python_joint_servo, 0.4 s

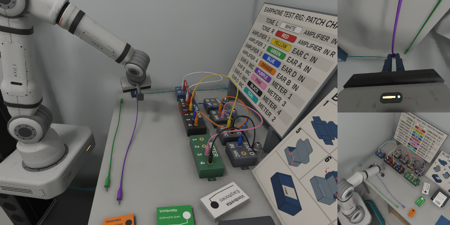R joints -19 6 123 41 64 57, 369 246 870, -27 53 -80, -88 -47 -1, 10. Torso joints 293. Camera 640 -533 1281, -14 84 -53, 99 15 -1
arm.servo_j([-0.335, 0.112, 2.149, 0.718, 1.109, 1.003])
arm.gripper.move(0.010)
torso.move(0.293)

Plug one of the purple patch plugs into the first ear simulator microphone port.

arm.servo_j([-0.397, 0.161, 1.938, 0.439, 1.214, 1.052])
arm.gripper.move(0.000)
